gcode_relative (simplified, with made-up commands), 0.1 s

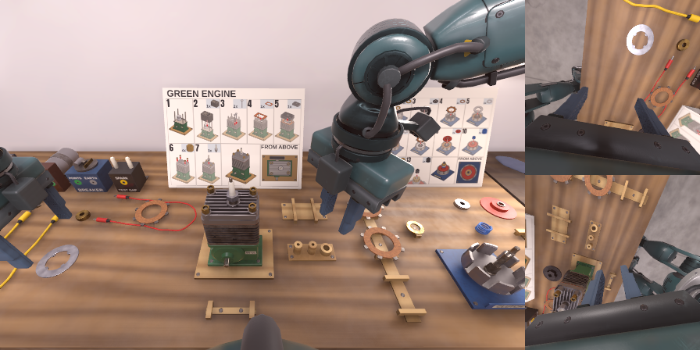R 337 -110 243, 1 0 -100, -86 -52 -1, 30. L 346 361 185, 0 0 -100, 100 -1 0, 84. Base. Head 0 40. Camera 114 0 507, 77 0 -64, 0 -100 0

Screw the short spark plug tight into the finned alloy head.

M2
